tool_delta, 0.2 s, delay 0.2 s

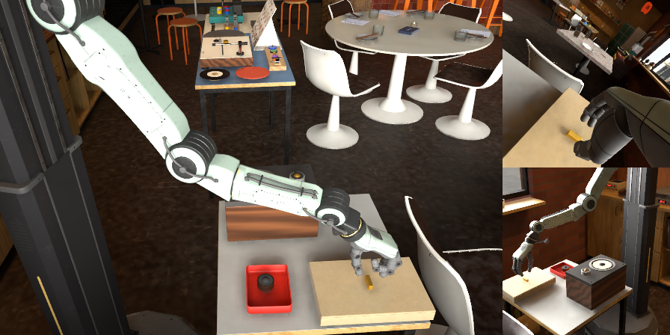R 295 836 795, 0 100 0, 100 0 5, 40, tips 19 27 149, 31 86 150, 9 86 150, -13 49 80. Base. Camera 942, -1 54 84, 100 2 0

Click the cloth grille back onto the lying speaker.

R500501527500500500486t500507499i500492500m500492500r500500499 B500500500
